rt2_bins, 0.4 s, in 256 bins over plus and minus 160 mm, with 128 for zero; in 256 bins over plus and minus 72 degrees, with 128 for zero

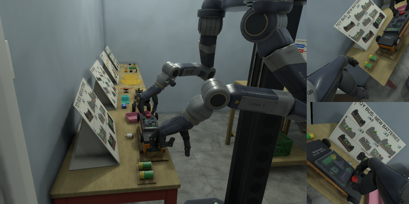R 379 -147 119, 1 1 -100, 99 15 1, 28, tips 16 26 125, 24 68 125, 7 69 126, -10 40 66, -21 39 60. L 350 254 153, 0 0 -100, -91 42 0, 90, tips 15 5 124, 23 -99 126, 6 -100 125, -10 -40 66, -21 -39 60. Base. Camera 496 844 530, -13 -93 -34, -99 13 2

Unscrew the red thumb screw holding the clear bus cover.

0 130 127 129 128 127 48 181 128 128 128 128 128 128 128 128 128 128 128 128 128 128 128 128 128 128 128 128 128 17 128 128 128 128 128 128 128 128 128 128 128 128 128 128 128 128 128 128
